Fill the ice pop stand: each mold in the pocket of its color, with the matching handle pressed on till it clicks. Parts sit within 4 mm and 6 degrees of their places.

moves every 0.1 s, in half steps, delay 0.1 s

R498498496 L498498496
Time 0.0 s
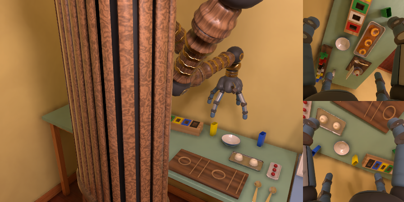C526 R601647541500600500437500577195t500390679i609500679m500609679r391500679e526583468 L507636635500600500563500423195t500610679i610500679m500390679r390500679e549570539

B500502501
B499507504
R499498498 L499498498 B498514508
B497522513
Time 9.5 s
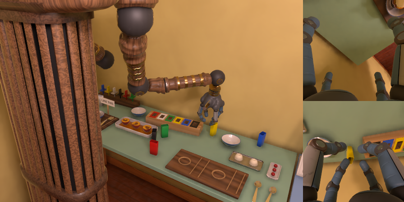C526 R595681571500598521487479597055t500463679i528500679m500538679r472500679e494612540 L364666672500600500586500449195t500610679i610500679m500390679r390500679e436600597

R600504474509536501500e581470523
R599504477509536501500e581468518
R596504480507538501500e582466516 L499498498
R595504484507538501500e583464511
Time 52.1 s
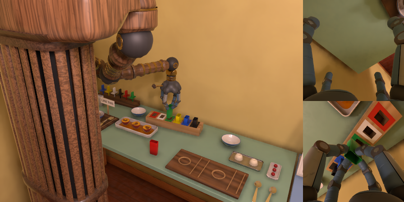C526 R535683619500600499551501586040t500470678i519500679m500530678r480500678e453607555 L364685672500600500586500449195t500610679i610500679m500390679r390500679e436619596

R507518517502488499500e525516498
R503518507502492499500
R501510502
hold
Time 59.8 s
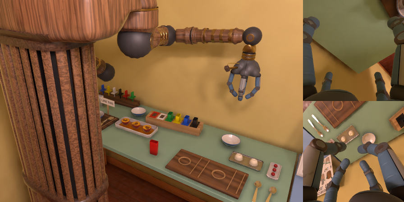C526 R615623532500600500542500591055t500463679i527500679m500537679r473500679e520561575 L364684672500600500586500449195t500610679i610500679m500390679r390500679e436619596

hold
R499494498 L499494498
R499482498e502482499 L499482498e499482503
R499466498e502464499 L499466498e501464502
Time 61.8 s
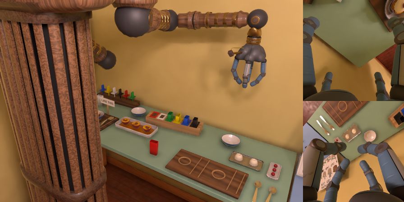C526 R617604521501600499548500588055t500463679i527500679m500537679r473500679e526542569 L375666675500600500583500444195t500610679i610500679m500390679r390500679e443600596

B500500440
B500500436
B500500438
B500500444
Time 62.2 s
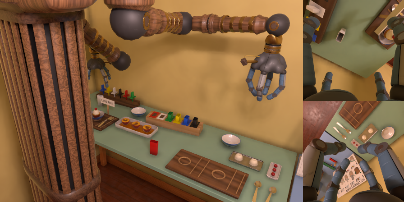C526 R622605483500600500564500577055t500463679i527500679m500537679r473500679e541542548 L414666681500600500571500429195t500610679i610500679m500390679r390500679e465600590

B500500454
B500500468
B500500485
hold
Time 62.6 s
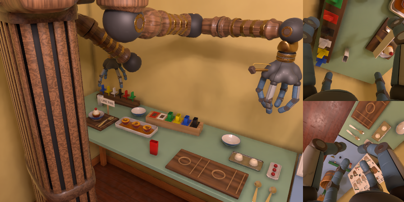C526 R621605463500600500571500570055t500463679i527500679m500537679r473500679e547542536 L434666681499600500563500423195t500610679i610500679m500390679r390500679e476600586

hold
R496498500500500500500 L498500501500500500500t500498499i495500500m500505500r505500500
L499498498t500476507i479500506m500521506r521500506
Lt500467508i479500505m500521505r521500505
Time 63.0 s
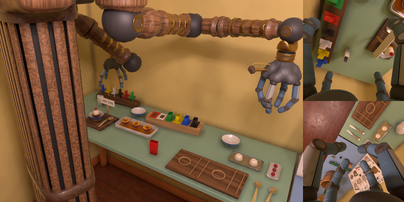C526 R620605464500600500571500570055t500463679i527500679m500537679r473500679e547542537 L434666682499600500563500423185t500602681i602500680m500398680r398500680e475600586

Lt500466506i479500504m500521504r521500504
Lt500466502i478500502m500522502r522500502
Lt500474499i478500501m500522501r522500501
Lt500480497i479500500m500521500r521500500
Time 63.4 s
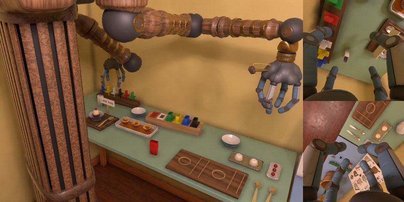C526 R620605464500600500571500570055t500463679i527500679m500537679r473500679e547542537 L434666681499600500563500423111t500557687i574500685m500426685r426500685e475600586

Lt500487496i479500499m500521499r521500499
Lt500487494i479500497m500521497r521500497
Lt500490495i481500497m500521496r519500497
Li483500498m500516496r517500498
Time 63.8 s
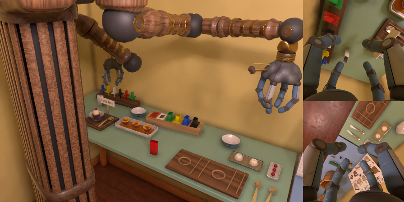C526 R620605464500600500571500570055t500463679i527500679m500537679r473500679e547542537 L434666681499600500563500423067t500539680i548500683m500452682r452500682e475600586

Li485500498m500510497r515500498
Li485500497m500505498r515500497
Li489500497r511500497
L498498496i493500498r507500498
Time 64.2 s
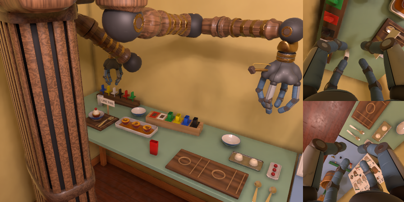C526 R620605464500600500571500570055t500463679i527500679m500537679r473500679e547542537 L434666681499600500563500423056t500537679i530500680m500462679r470500680e475600586

L498496496
hold
hold
hold
L508502482
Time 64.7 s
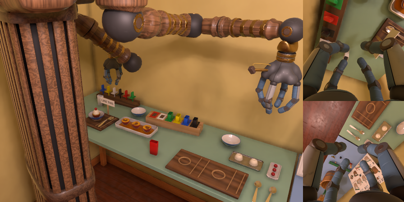C526 R620605464500600500571500570055t500463679i527500679m500537679r473500679e547542537 L434666681499600500563500423056t500537679i527500679m500462679r473500679e475600586

L517504463
L527506445
L536508431500498500500
L542512418500496500500e525510418
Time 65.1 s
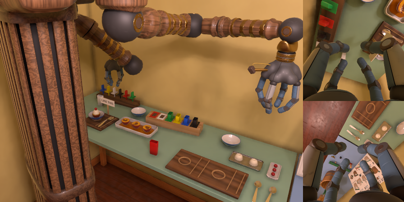C526 R620605464500600500571500570055t500463679i527500679m500537679r473500679e547542537 L439667672500600500563501423056t500537679i527500679m500462679r473500679e479604573

L545514410e526504411
R499498498 L547512409498496501500
L546512407497494499500
L548514407497494499500
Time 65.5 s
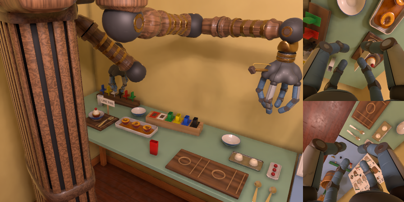C526 R621605463500600500571500570055t500463679i527500679m500537679r473500679e547542537 L449670653499600501566501425056t500537679i527500679m500462679r473500679e484605551

L549514408497494499500
L549512408497492499500
L549512408498492501500
L547512409498492501500
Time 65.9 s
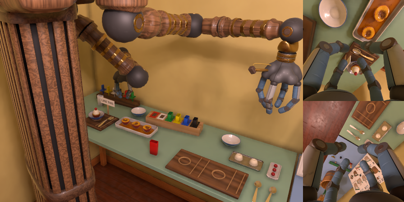C526 R621605464500600500571500570055t500463679i527500679m500537679r473500679e547542537 L460673632500600501570501429056t500537679i527500679m500462679r473500679e486601528

L546512407497492499500
L547512409497492499500
L545512410498492501500
L545512410498490501500
